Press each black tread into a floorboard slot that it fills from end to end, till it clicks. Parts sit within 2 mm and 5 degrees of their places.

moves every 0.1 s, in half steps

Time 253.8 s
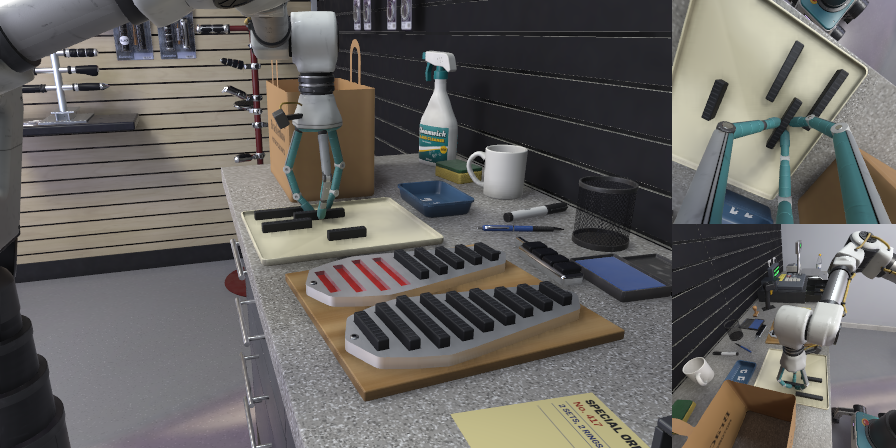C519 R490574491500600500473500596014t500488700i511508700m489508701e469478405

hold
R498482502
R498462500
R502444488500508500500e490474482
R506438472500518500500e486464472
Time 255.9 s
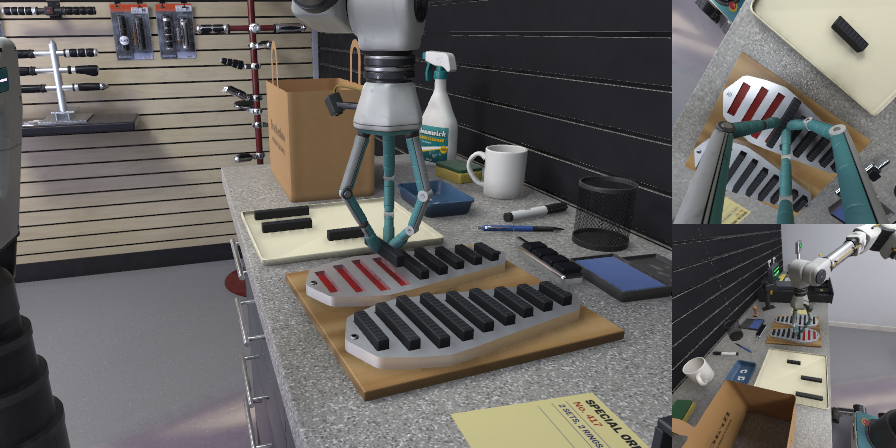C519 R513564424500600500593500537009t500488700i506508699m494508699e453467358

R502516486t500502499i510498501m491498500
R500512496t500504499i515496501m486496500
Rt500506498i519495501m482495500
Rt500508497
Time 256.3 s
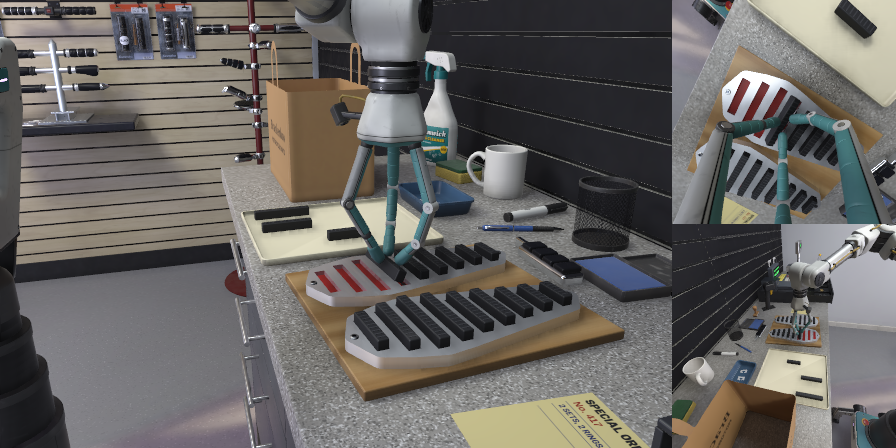C519 R514566422499600500594501533022t500487700i519507700m481507700e454469357

Rt500509497i502496500m498496500
Rt500510497i490496499m510495499
hold
hold
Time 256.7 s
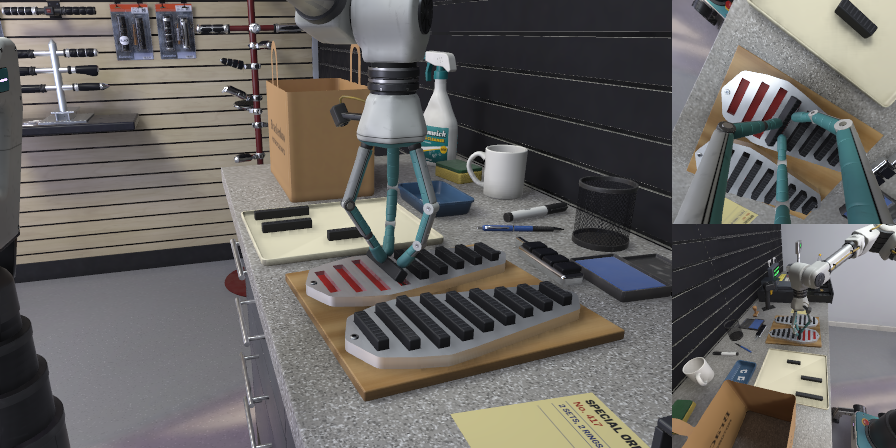C519 R514567422499600500594501533021t500491699i519509701m481508701e454469357

hold
hold
R496498500502502492500e494512478
R496496498504502482500e487520458
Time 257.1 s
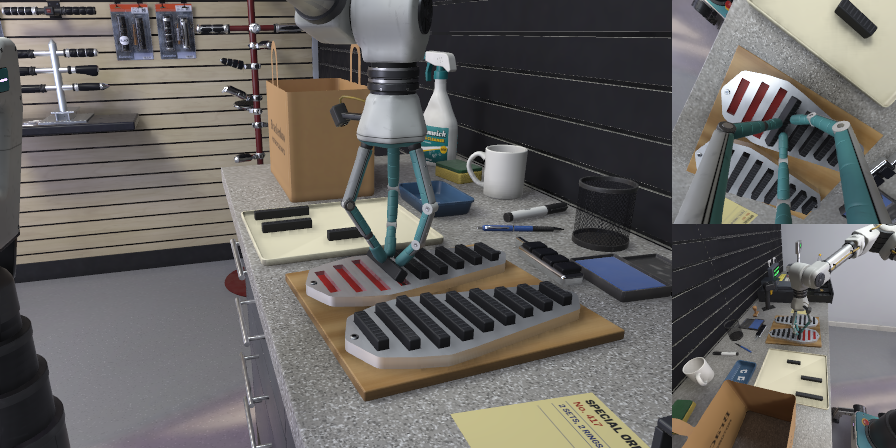C519 R514567422500600500594500533018t500491699i516509701m484508701e454469357

R492496496509502470500
R490496496511500462500e463534417
R488498496515500456500e458546409
R486498498517500454500e454556405
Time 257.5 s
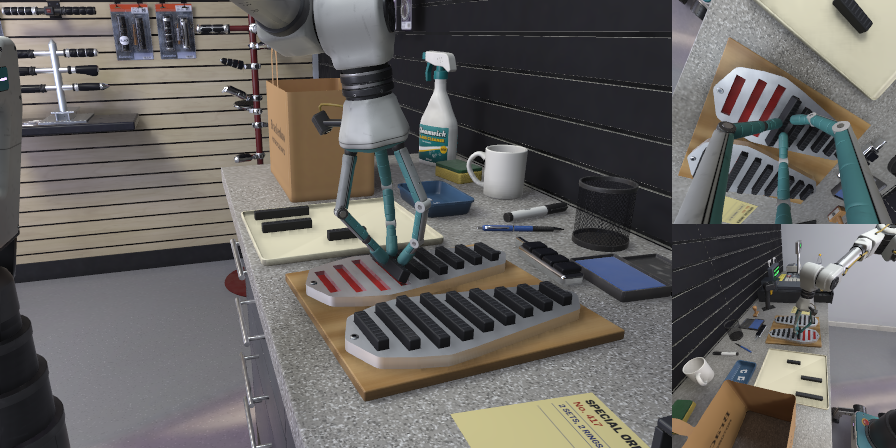C519 R514566421518598504593482532018t500491699i516509701m484508701e449473346

R486500498517500452500e454568407
R482500498517500452500e454582409
R482502500517500456500
R484502500515500460500
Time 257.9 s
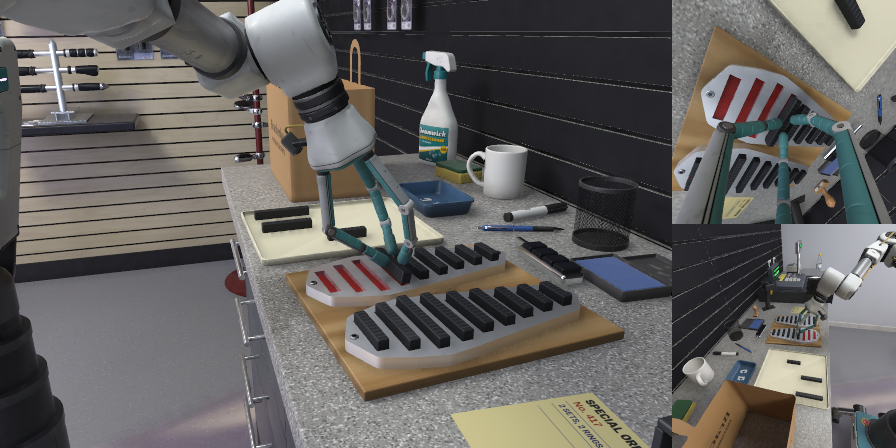C519 R514567421539592512587460530017t500491699i516509701m484508701e442483332

R486500502513498468500
R490498502508498476500
R492498502506500484500e480538472
hold
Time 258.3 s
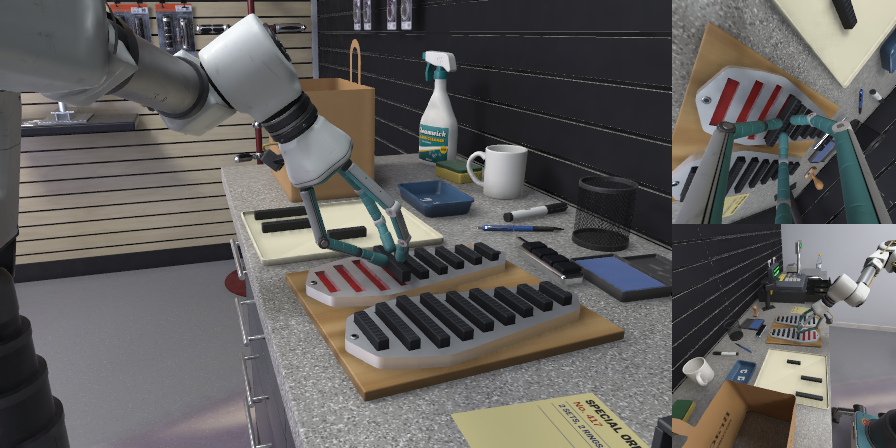C519 R513566421554582518578443527017t500491699i516509701m484508701e438491326

hold
hold
hold
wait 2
R498498502500498500500
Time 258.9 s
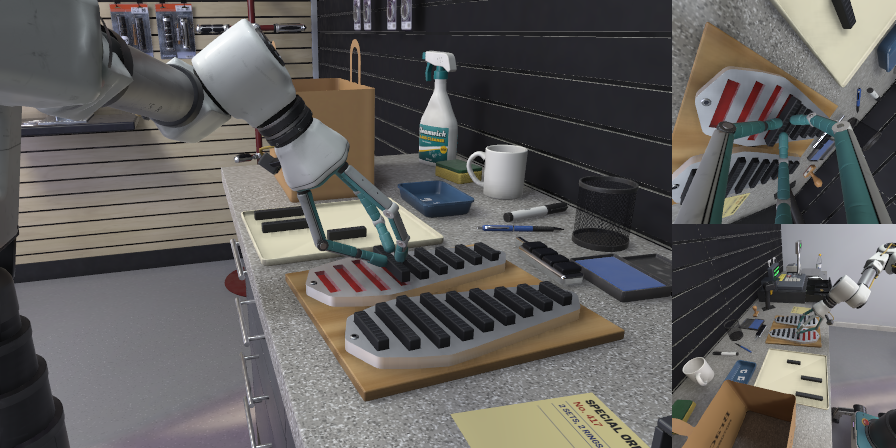C519 R513566421555581518577442526017t500491699i516509701m485508701e437492325

R500500502
R500502502500496500500
R498506502
R498506502
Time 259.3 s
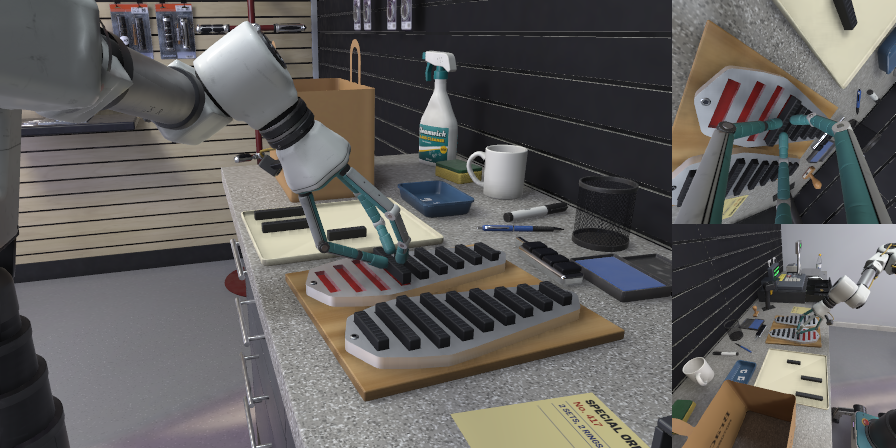C519 R513567421555581519577442527017t500491699i515509701m485508701e437493325

R498506502
R498504502
hold
hold
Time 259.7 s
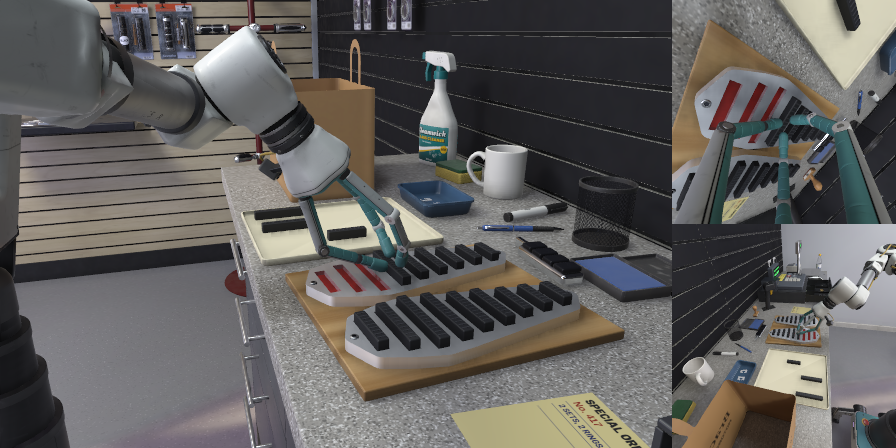C519 R513568421555581519577442528017t500491699i515508701m485508701e437494325

hold
hold
Rt500497501i515509500m485509500
Rt500496502i514508500m486508500
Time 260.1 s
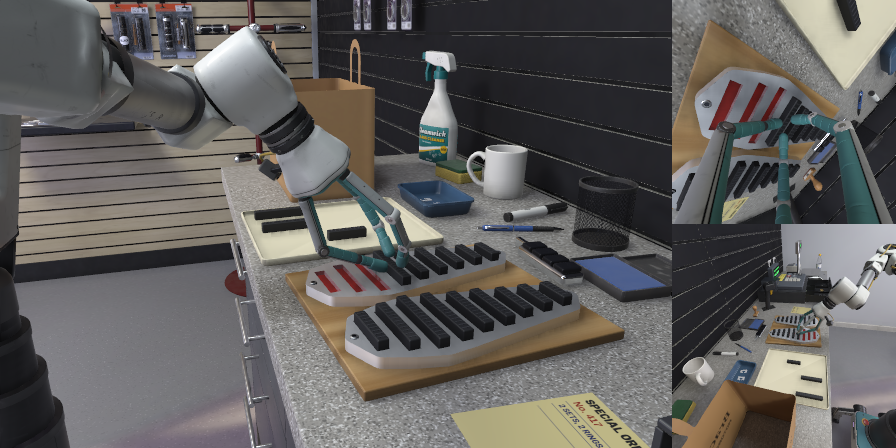C519 R513568421555581519577442528027t500490699i522512701m478511701e437494325

Rt500495502i514508499m486508499
Ri505503500m495503500
Ri498499500m502499500
Rt500501500i496498501m504498501
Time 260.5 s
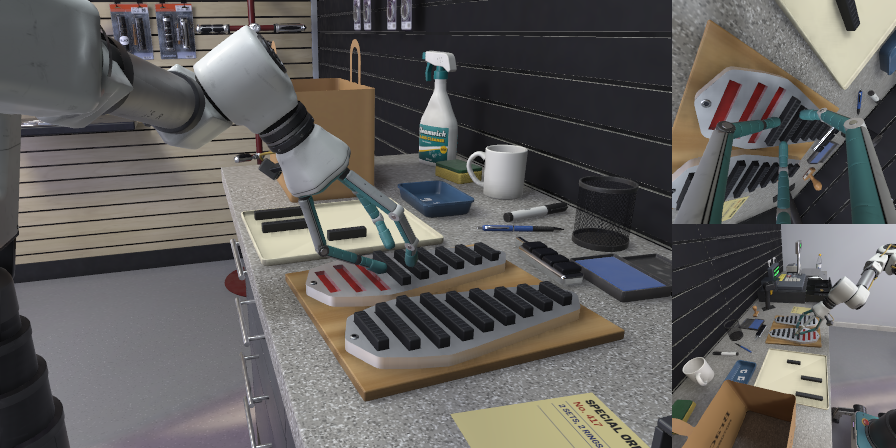C519 R513568421555581519576442528040t500487700i529516701m471516700e437494325

Rt500502499i495498500
Rt500504498m502499500
Rt500504498i499499500
Rt500504498m501499500
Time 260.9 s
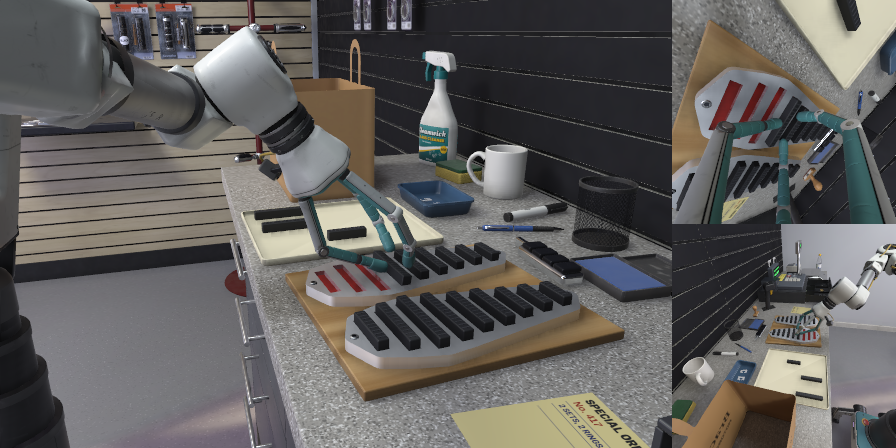C519 R513568421555581519577442528033t500490699i525514701m474514701e437494325

Rt500502499
Rt500501500
Rt500499502
Rt500498503
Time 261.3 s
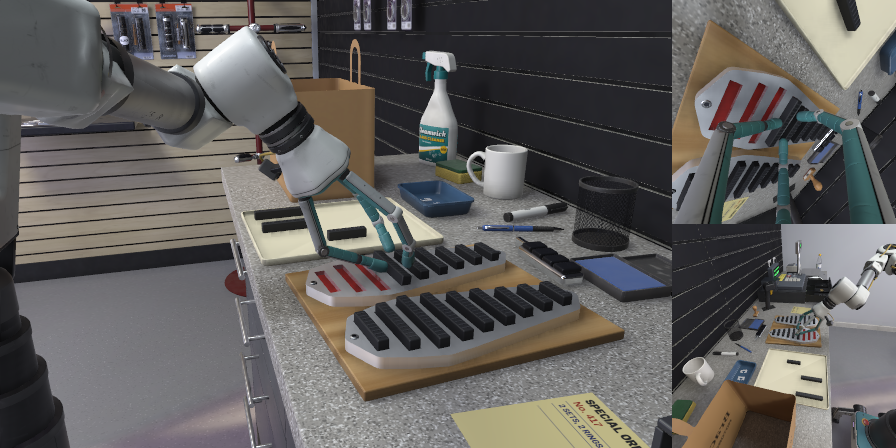C519 R513568421555581519576442528033t500490700i525514701m475514701e437494325

R498496502t500488501i493496499m507497499
R498486502t500487499i493497499
R498474504498500500500t500486499
R492472512496494502500t500489499
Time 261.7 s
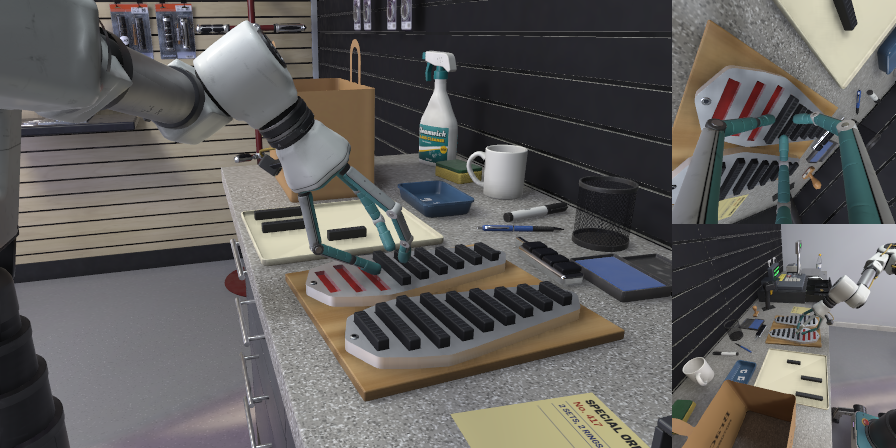C519 R513567421555581519577442528032t500478699i519511700m481511700e437493325

R486476526494486502500t500496500
R473486554488472506500t500503500
R459490579482458510500t500505501e535456545
R448492605476444514500e549438565
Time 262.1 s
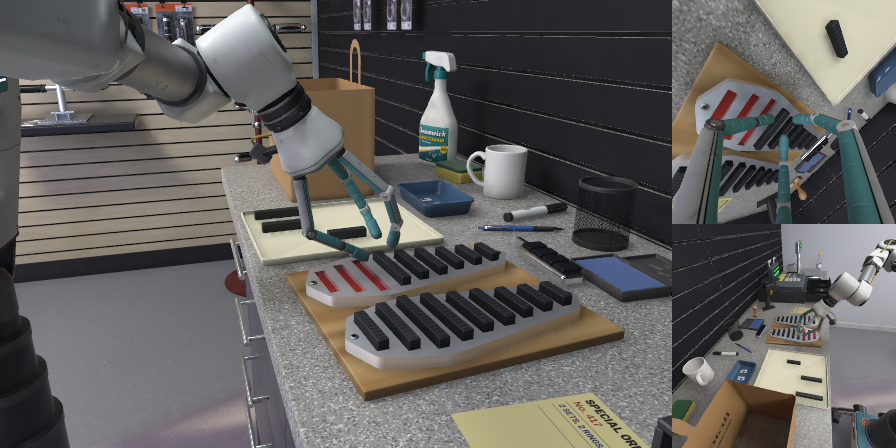C519 R510564427550584521574445539032t500476699i519511700m481511700e440489328

R440492621472434516500t500502500e559434585
R436494629470428515500e562432601
R436496631470426515500e562436613
R434496633470426515500e560438625
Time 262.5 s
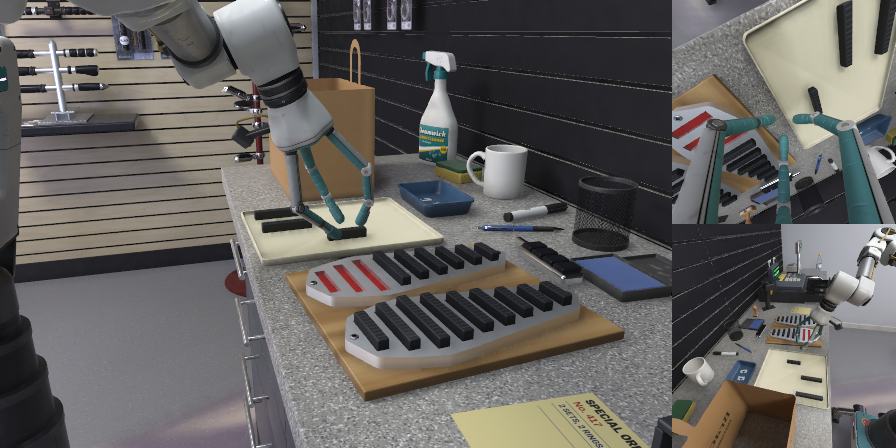C519 R499564449533591523554462575031t500478699i519511700m481511700e450478344

R434496635470426517500e558446635
R432494635470428517500e556458645
R432494637472426518500e551472651
R432496637472426518500e547484659
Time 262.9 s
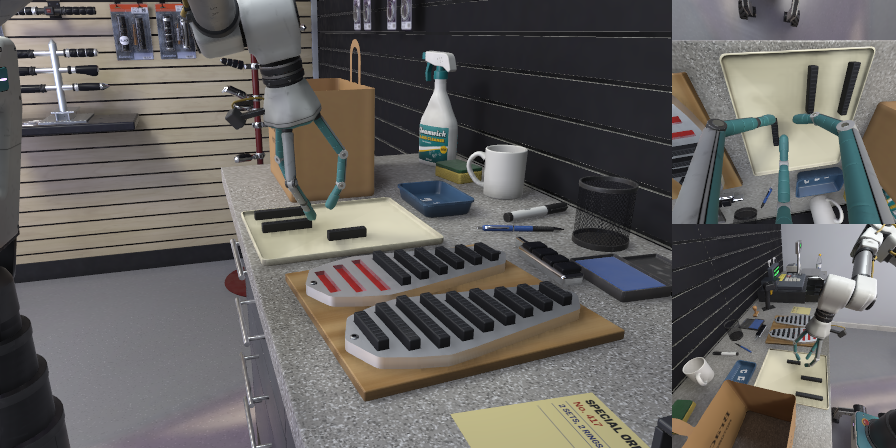C519 R488564469517597517523479595031t500478699i519511700m481511700e459470367

R432496637472426516500e541496663
R434498629472432516500e533506661
R440502617476438514500e523512650
R450510597480448512500
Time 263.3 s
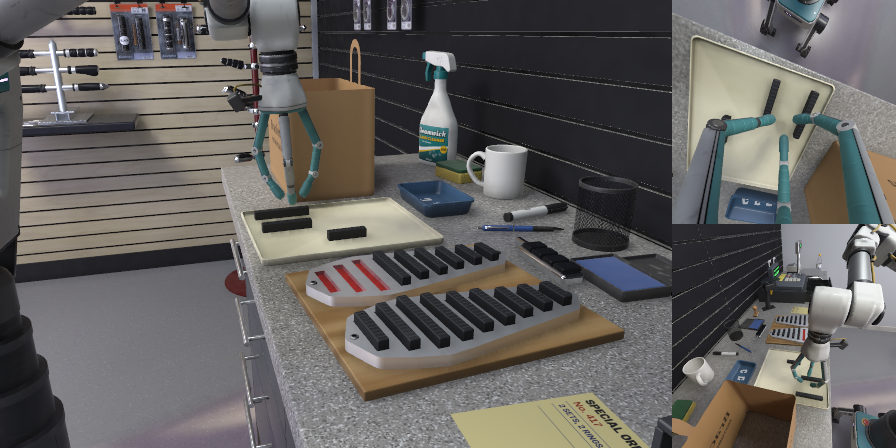C519 R478564486505600507492493599031t500478699i519511700m481511700e465469392

R461516575484460510500
R473522550490474506500
R481524530494484504500
R490520516
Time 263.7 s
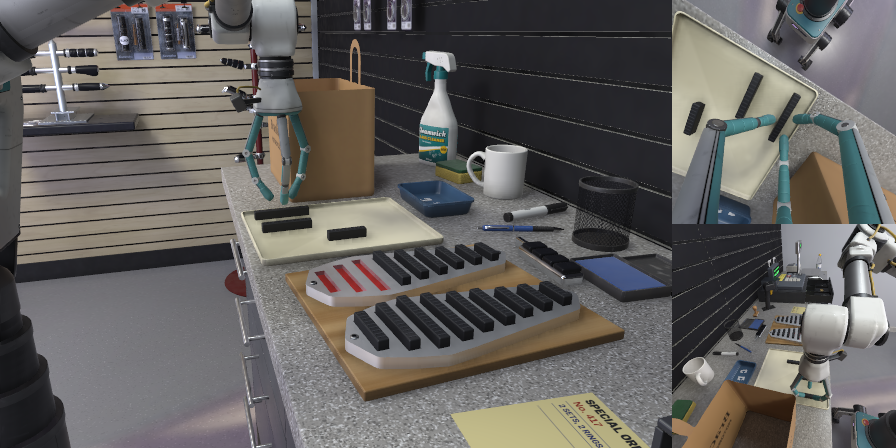C519 R473568495500600500474500597031t500478699i519511700m481511700e466472406

hold
R496506504
R498502502
hold
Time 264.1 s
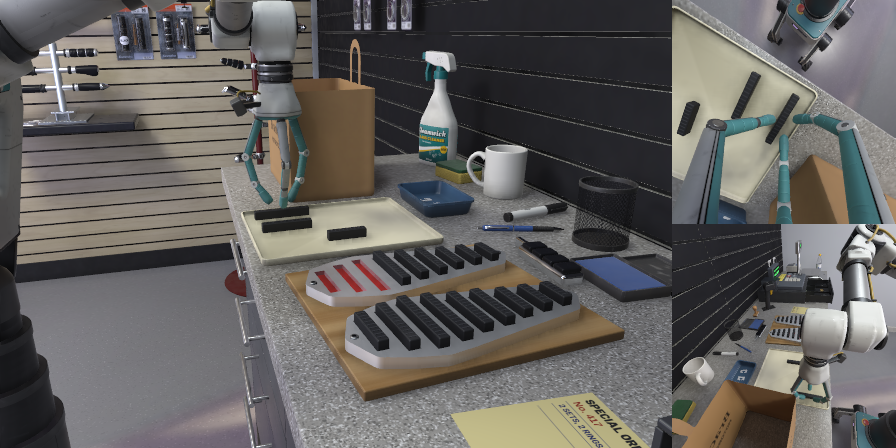C519 R473569496500600500473500596031t500478699i519511700m481511700e467474407

hold
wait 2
R498508502
R498518502
R498524502
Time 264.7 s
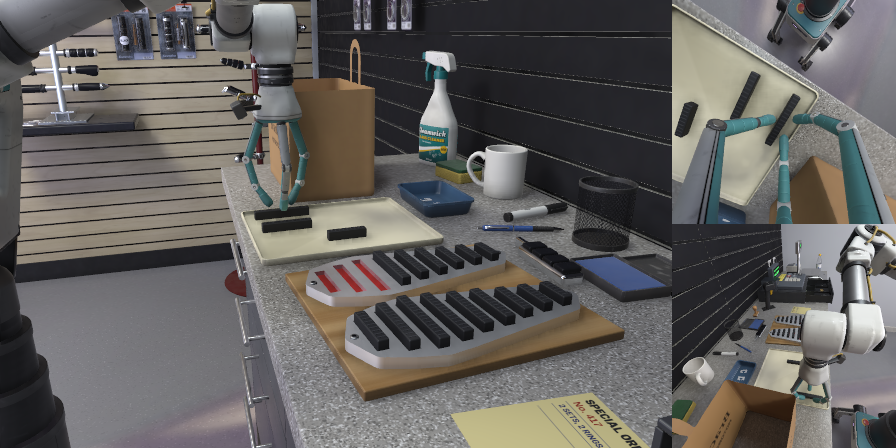C519 R473571496500600500473500596031t500478699i519511700m481511700e467474407

R498524502
hold
R496510502
hold
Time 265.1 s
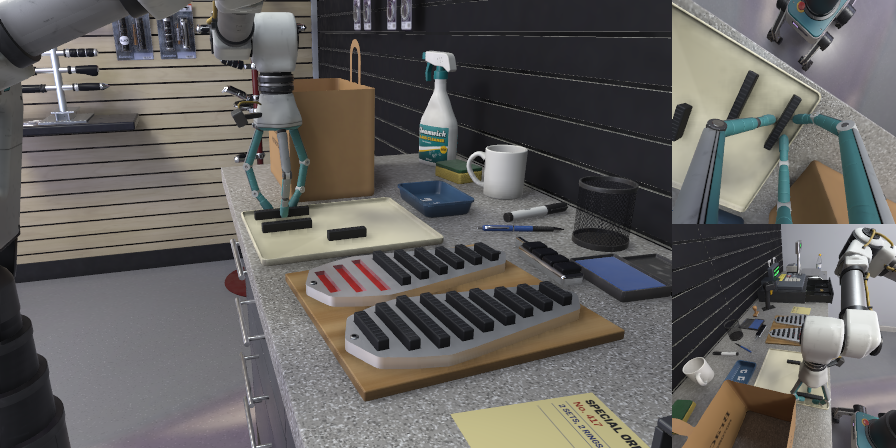C519 R473574496500600500473500596031t500478699i519511700m481511700e468476408

R498502502
hold
hold
hold
Rt500511500i493495499m507496499
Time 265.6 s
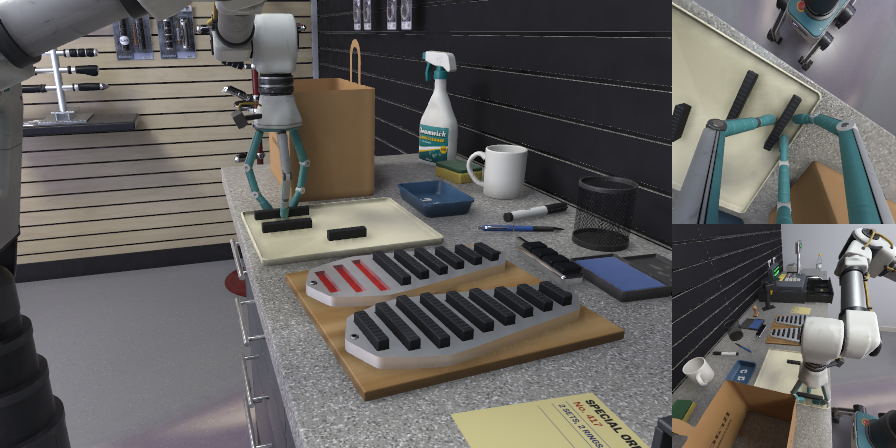C519 R473574496500600500473500596031t500478699i519511700m481511700e468476408

hold
Rm506497500
Rt500506500i495497500m505497500
Rt500509499i493495500m507495500
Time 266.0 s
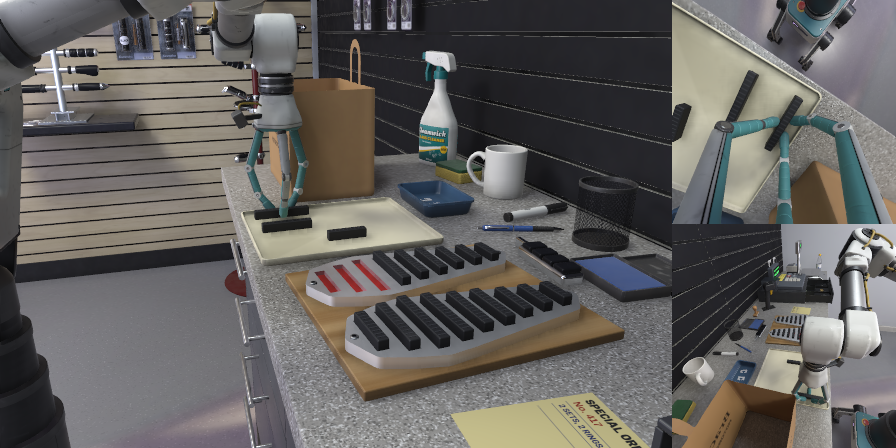C519 R473574496500600500473500596018t500486700i514509700m487509700e468476408

Rt500512498i491494499m508493499
Rt500514495i491492497m508492497
Rt500516494i492491496m507490496
Rt500516492i493489494m506489494
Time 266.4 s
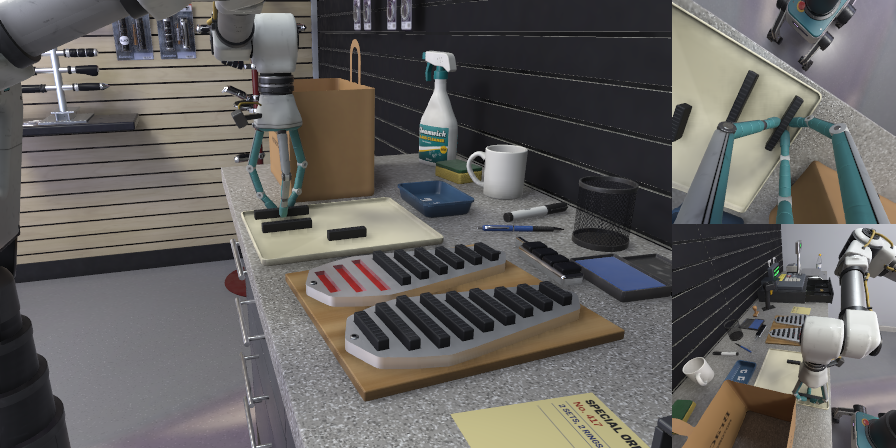C519 R473574496500600500473500596014t500488701i510508701m489508701e468476408

hold
hold
hold
hold
R498480500
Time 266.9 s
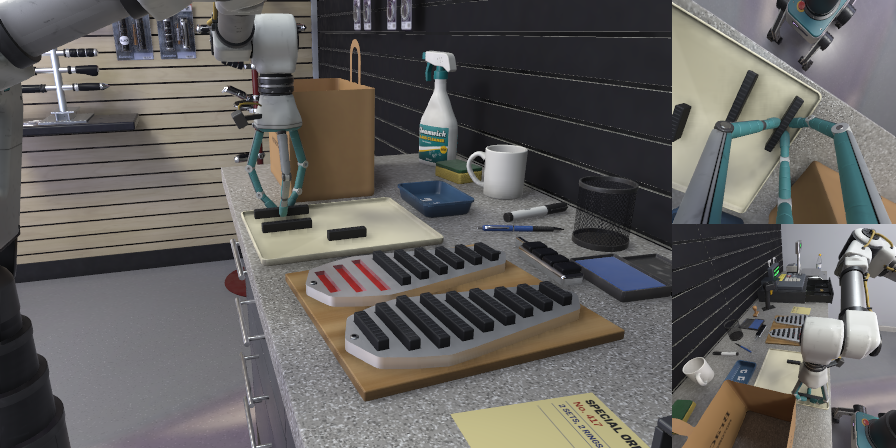C519 R473574496500600500473500596013t500488699i510508699m489508699e468476408

R498460498e492480494
R502444488500506498500
R508438474500514500500
R521446446500530500500
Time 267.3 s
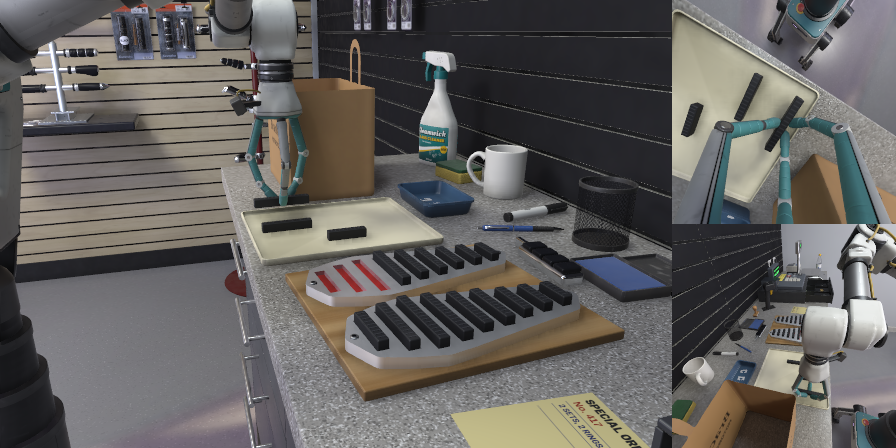C519 R473568494500600500475500597013t500488699i510508699m489508699e466472405

R535460419500546500500e487470424
R546476395500560500500
R552486379498570500500
R554494371498574500500
